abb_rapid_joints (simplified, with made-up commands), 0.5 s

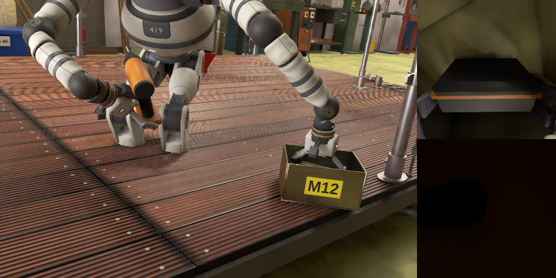R joints 93 17 92 72 127 78 112, 289 52 191, -75 53 -39, 66 51 -56, 108. L joints 111 25 -40 73 83 -40 61, 243 567 39, -19 7 -98, -36 -93 1, 120. Torso joints 161. Camera 1411 398 502, -94 -14 -31, -17 98 9
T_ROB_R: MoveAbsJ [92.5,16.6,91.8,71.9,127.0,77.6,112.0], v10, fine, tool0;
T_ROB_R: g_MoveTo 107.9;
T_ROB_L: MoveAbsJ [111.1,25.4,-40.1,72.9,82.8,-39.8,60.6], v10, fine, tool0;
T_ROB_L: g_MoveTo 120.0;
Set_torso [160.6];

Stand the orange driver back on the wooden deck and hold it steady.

T_ROB_R: MoveAbsJ [92.9,16.9,91.7,72.8,126.7,77.2,112.5], v10, fine, tool0;
T_ROB_R: g_MoveTo 92.6;
T_ROB_L: MoveAbsJ [116.8,24.8,-42.2,78.8,82.1,-40.0,57.8], v60, fine, tool0;
